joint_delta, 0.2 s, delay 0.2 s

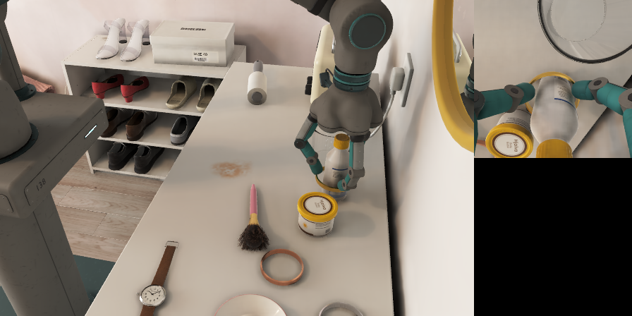R joints -15 37 15 66 0 62 20, 679 109 61, -1 0 -100, 100 -8 -1, 53, tips 0 -35 178, 33 17 178, -32 17 178. Camera 652 -564 568, -20 78 -59, 97 23 -2

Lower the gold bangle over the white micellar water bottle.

R500514513502500467500485t500511496i482491492m518491492
